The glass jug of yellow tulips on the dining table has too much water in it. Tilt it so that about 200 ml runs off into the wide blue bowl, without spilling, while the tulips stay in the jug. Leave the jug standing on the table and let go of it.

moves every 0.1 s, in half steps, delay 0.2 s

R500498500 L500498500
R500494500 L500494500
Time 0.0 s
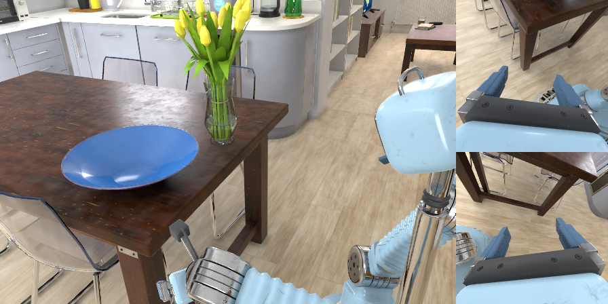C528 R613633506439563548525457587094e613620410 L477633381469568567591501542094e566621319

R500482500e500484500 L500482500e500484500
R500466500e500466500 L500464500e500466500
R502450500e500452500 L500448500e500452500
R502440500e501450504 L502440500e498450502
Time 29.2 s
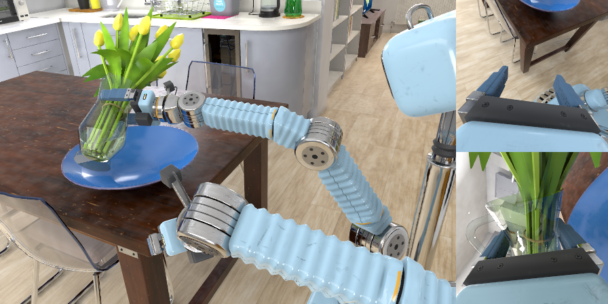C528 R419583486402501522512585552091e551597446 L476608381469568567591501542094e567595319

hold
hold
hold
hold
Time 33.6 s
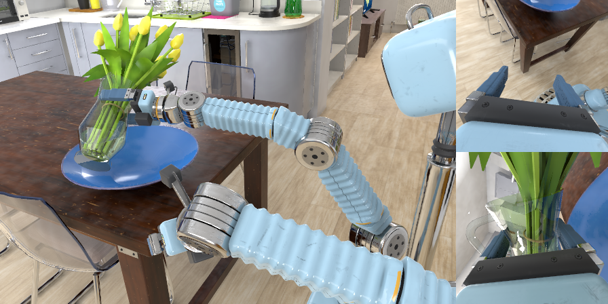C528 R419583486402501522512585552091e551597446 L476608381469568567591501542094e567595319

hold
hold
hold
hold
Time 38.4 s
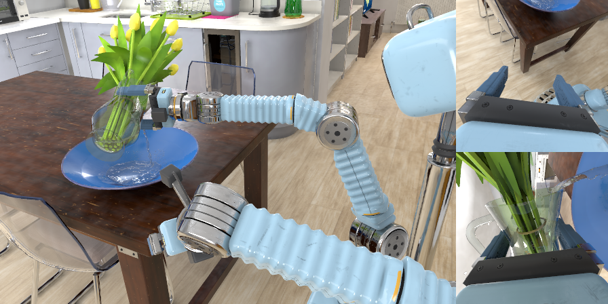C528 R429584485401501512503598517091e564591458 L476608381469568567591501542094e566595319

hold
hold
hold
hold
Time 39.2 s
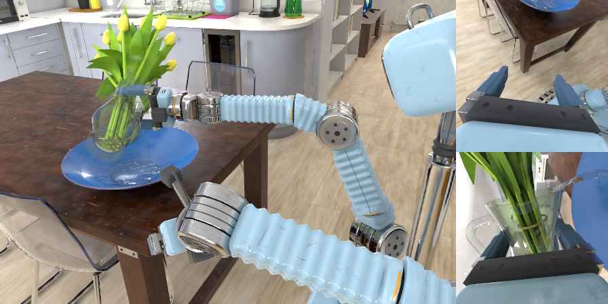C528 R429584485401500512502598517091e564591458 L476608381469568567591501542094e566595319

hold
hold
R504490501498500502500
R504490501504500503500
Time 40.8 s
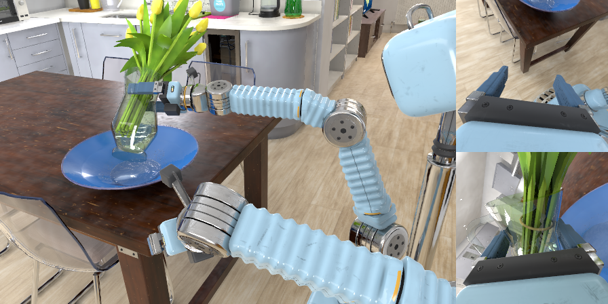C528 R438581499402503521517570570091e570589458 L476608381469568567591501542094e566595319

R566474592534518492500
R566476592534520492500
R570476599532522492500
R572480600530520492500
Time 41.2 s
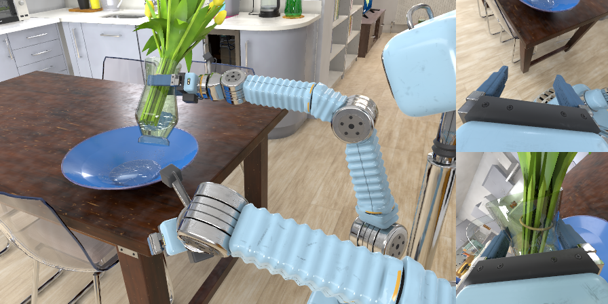C528 R451578516406503534530549581091e577588460 L476608381469568567591501542094e566595319

R574480602528520491500
R576484604528522491500
R578488605525522488500
R578490603523522488500
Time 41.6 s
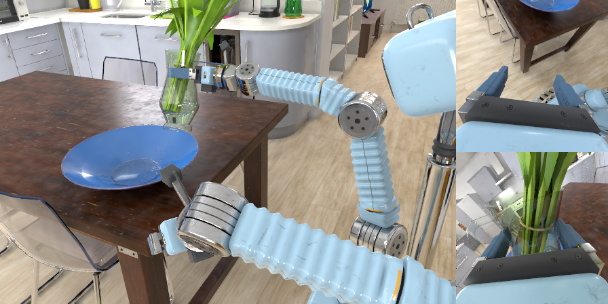C528 R465576536412502547545529584091e582587464 L476608381469568567591501542094e566595319

R578494601521522488500
R575498598518522489500
R562514581516518493500
R547530562513514494500
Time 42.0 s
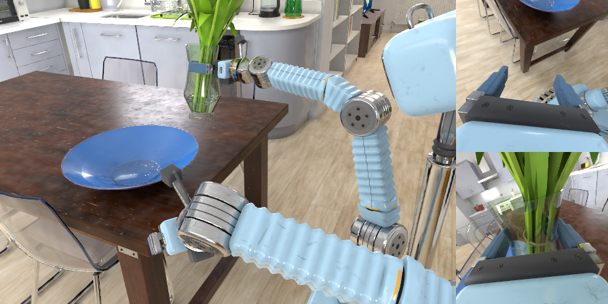C528 R479576556420503559559512580091e584588467 L476608381469568567591501542094e566595319

R538542548509510494500
R527546530505506495500
R515548515
R509546504502500500500
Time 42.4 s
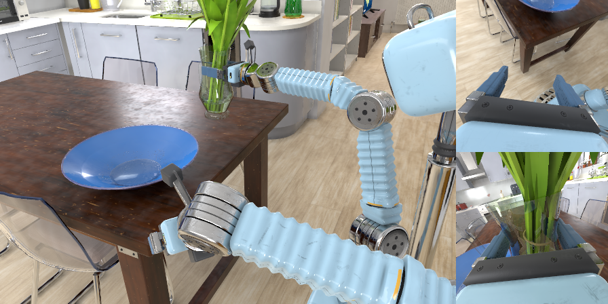C528 R487585567425501566566503575091e592590476 L476607381469568567591501542094e566595319

R506550501
R502556498
R501560496
R501556496
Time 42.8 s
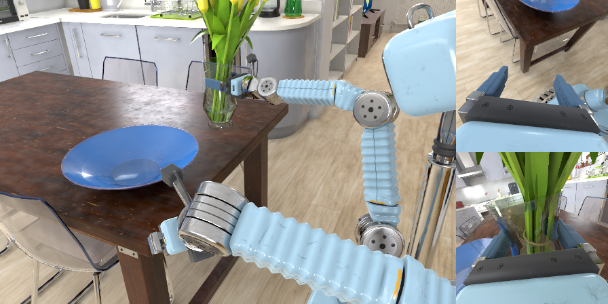C528 R488596569425500566566503575091e595591480 L476607381469568567591501542094e566595319

R503542496
R502528498
R501516496
R502510498
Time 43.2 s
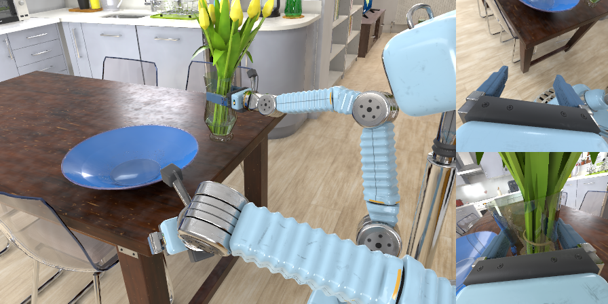C528 R488607568425501566566503575091e595592482 L476608381469568567591501542094e566595319

R502504498
R502500498
R501502496507500497510
hold
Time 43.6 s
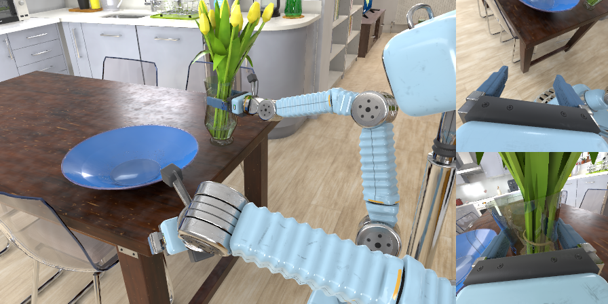C528 R488609568425501566566503575091e595592482 L476607381469568567591501542094e566595319

hold
hold
hold
hold
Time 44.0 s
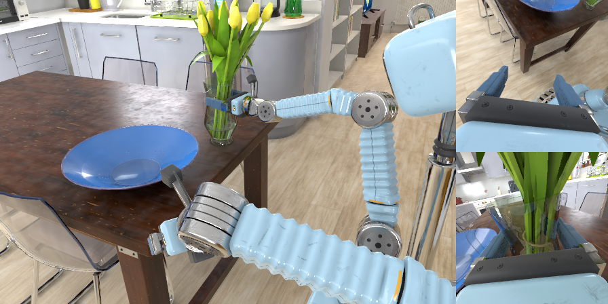C528 R488609568425499566566500575094e594592482 L476608381469568567591501542094e566595319

hold
hold
R504504499
R505504497
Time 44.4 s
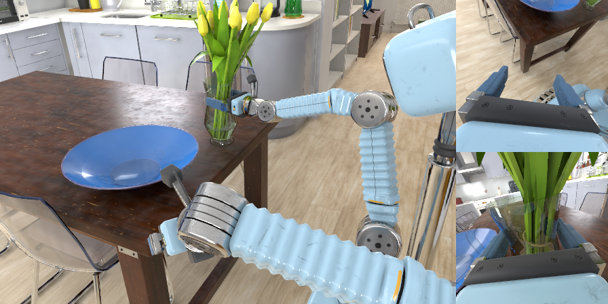C528 R488609568425499566566500575094e594592482 L476608381469568567591501542094e566595319

R507504495
R509502494
R512500492
R512500492
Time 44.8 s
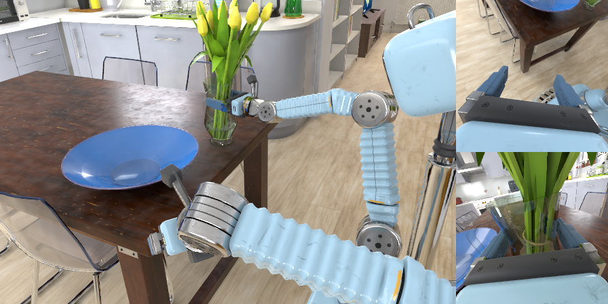C528 R488609567425500566566500575094e595592482 L476608381469568567591501542094e566595319

R510500490
R512500490
R512500492
R511500494
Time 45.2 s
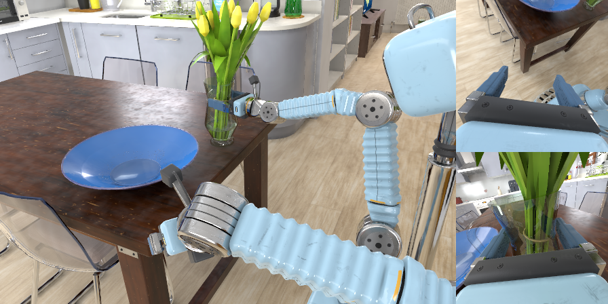C528 R490609565425500566566500575094e597591481 L476608381469568567591501542094e566595319

hold
R504500499
hold
hold
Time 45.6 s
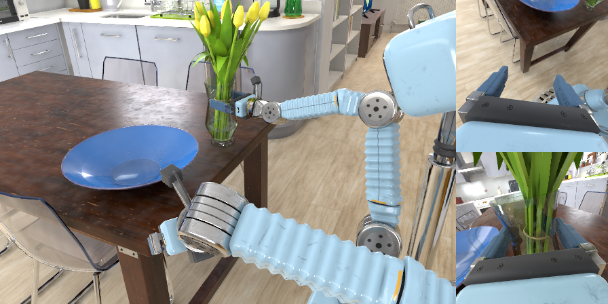C528 R491609564425500566566500575094e599591480 L476608381469568567591501542094e566595319

hold
R502500498
hold
R500498498
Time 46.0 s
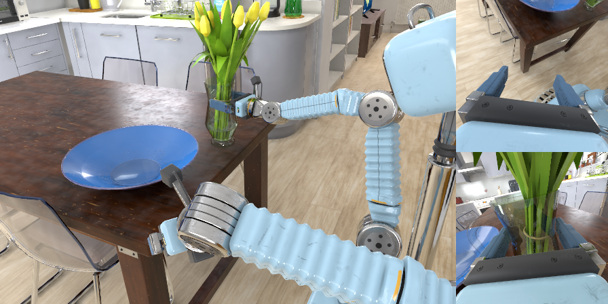C528 R491609564425500566566500575094e599591480 L476608381469568567591501542094e566595319

hold
R502498498
R505498495
R510498492
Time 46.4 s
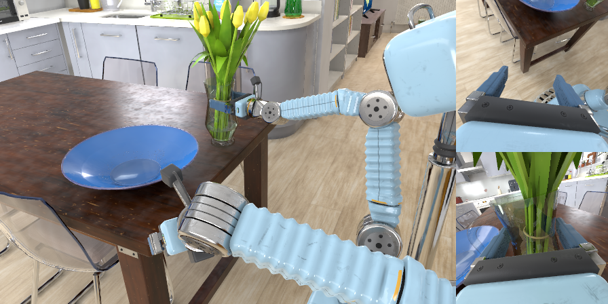C528 R491609564425500566566500575094e599591480 L476608381469568567591501542094e566595319

R512498490
R512496488
R513496486
R517496485
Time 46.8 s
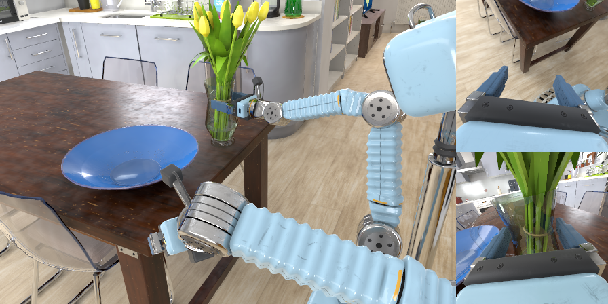C528 R493610562425500566566500575094e601591479 L476608381469568567591501542094e566595319

R517498485
hold
hold
hold
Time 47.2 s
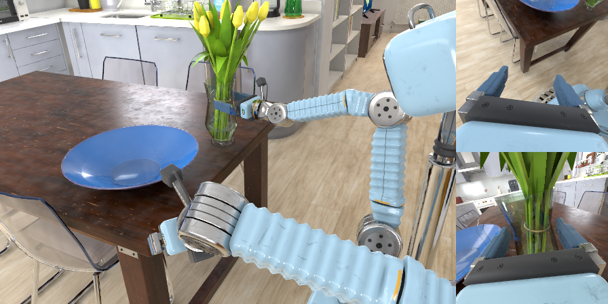C528 R495610560425500566566500575094e604591478 L476608381469568567591501542094e566595319

R507496493
R515496487
R529496475
R539496465
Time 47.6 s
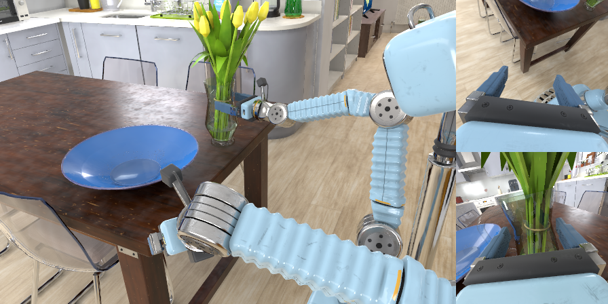C528 R496610559425500566566500575094e605591478 L476608381469568567591501542094e566595319

R551496455
R554496451
R549496457
R539496465
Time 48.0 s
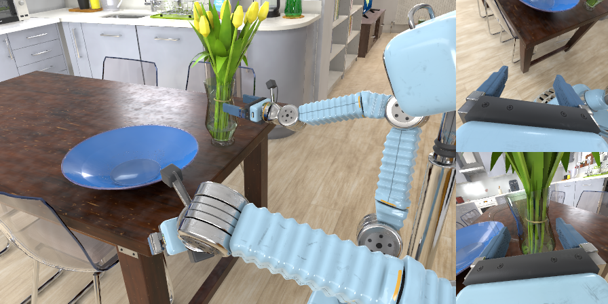C528 R505610551425500566566500575094e616591473 L476608381469568567591501542094e566595319

R527496477
R517498485
hold
R503498496
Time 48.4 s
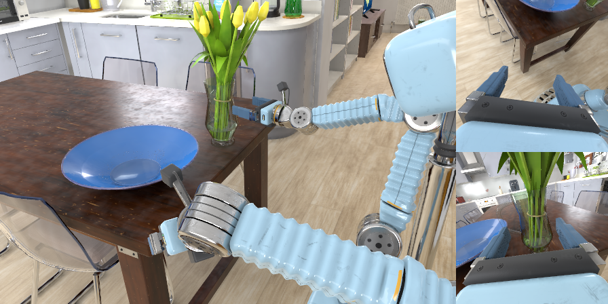C528 R511609546425500566566500575094e623592469 L476608381469568567591501542094e566595319

hold
hold
hold
hold
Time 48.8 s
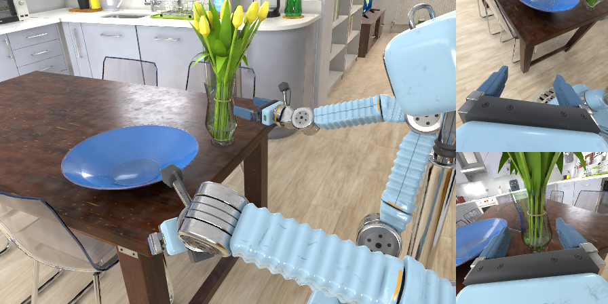C528 R511610546425500566566500575094e623592469 L476608381469568567591501542094e566595319

R498498498
R498500498
hold
hold
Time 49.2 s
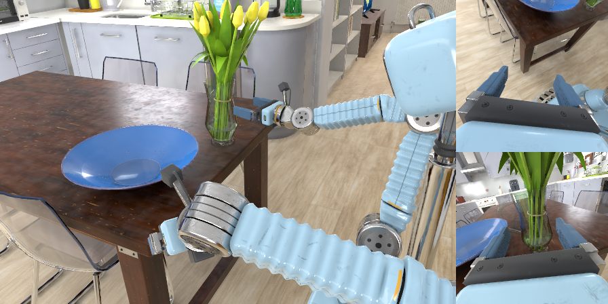C528 R511610545425500566566500575094e623592469 L476608381469568567591501542094e566595319

hold
hold
hold
hold
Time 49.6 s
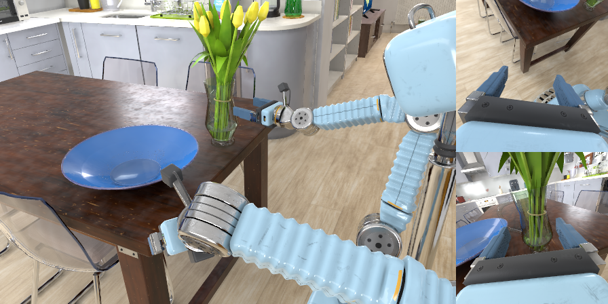C528 R511610545425500566566500575094e623592469 L476608381469568567591501542094e566595319

hold
hold
hold
hold
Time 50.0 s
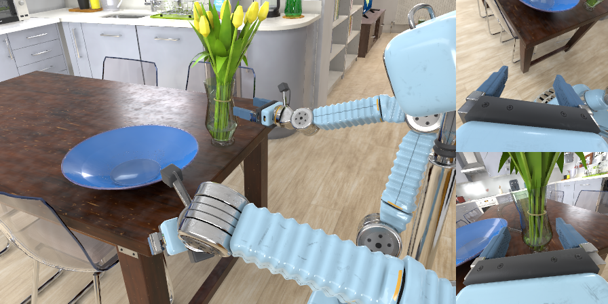C528 R511610545425500566566500575094e623592469 L476608381469568567591501542094e566595319

hold
hold
hold
hold
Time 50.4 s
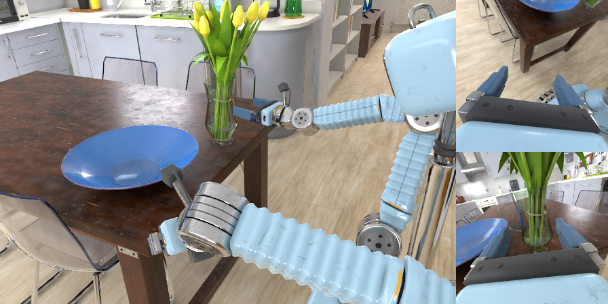C528 R511610545425500566566500575094e623592469 L476608381469568567591501542094e566595319

hold
hold
hold
hold
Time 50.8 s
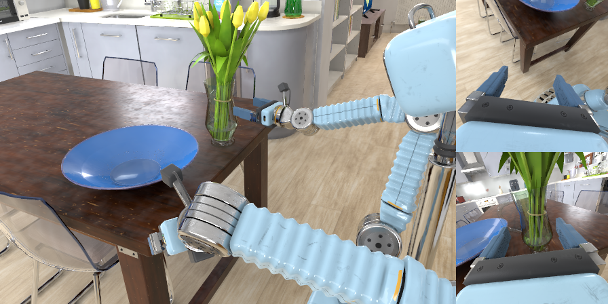C528 R511610545425500566566500575094e623592469 L476608381469568567591501542094e566595319

done
